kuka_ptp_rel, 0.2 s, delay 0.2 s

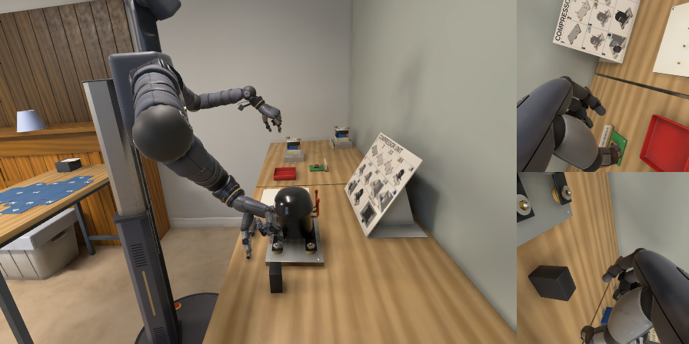R joints 20 78 -85 134 -15 -91 79, 279 -424 129, -6 -63 -78, 99 -11 2, 44, tips 15 6 124, 14 87 125, 6 44 74, -10 40 66, -22 39 60. L joints 35 67 -36 108 73 -55 -31, 541 330 277, 28 20 -94, -58 82 0, 28, tips 15 -16 125, 15 -76 125, 6 -43 74, -10 -40 66, -21 -39 60. Torso joints 842. Base. Camera 153 -1030 538, 19 93 -32, 97 -23 -8

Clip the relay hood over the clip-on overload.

R: PTP_REL {A1 -1.48, A2 1.96, A3 -1.64, A4 -0.77, A5 -6.53, A6 5.39, A7 -1.66}
R: GRIP(44.0)
L: PTP_REL {A1 0.04, A2 -0.06, A3 -0.02, A4 -0.08, A5 -0.01, A6 -0.03, A7 -0.04}
